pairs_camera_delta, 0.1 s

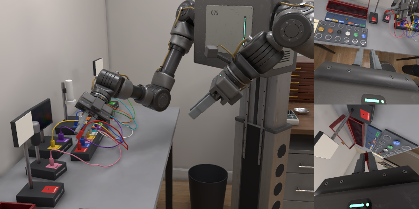R -238 86 1097, -35 79 -51, 80 53 27, 12. L 93 17 862, -68 64 37, 22 -30 93, 20. Base. Camera 625, -2 -95 -31

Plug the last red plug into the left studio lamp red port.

R: position x=-36 y=+16 z=-15 rotation rx=-0.8 ry=+17.8 rz=-9.4 grip=-12 | L: position x=+0 y=+0 z=+0 | base forward=+0 left=+0 turn_left=+0.0
